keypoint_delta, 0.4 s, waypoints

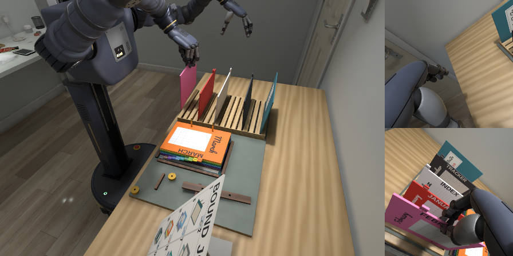R -21 361 798, 0 100 0, 94 0 -33, 0, tips 16 41 124, 26 53 125, 8 54 125, -9 41 58, -19 36 59. L 190 329 1038, 0 100 0, -96 0 29, 96, tips 15 12 123, 21 -106 124, 4 -106 125, -12 -107 122, -28 -104 102. Base. Camera 578, -1 65 76, 100 2 0

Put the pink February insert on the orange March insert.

R503369487494500505493501503t504533482i494483492m496484491r500500499l501500500 L500500500
